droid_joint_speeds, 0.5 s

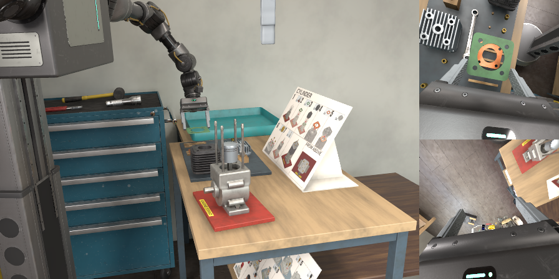R joints 127 25 -128 83 -75 36 141, 585 -294 497, 0 0 -100, 0 100 0, 110. L joints 64 83 -118 86 -23 29 -156, 317 549 115, 16 -50 -85, -96 -30 0, 89. Torso joints 916. Base. Camera 567 -980 518, -12 95 -29, 99 12 -4

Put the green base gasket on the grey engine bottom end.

[0.00, 0.00, 0.00, 0.00, 0.00, 0.00, 0.00, 0.00, 0.18, 0.04, 0.25, 0.70, -0.27, -0.56, 0.43, 0.21, 0.000, 0.000, 0.000, 0.000]
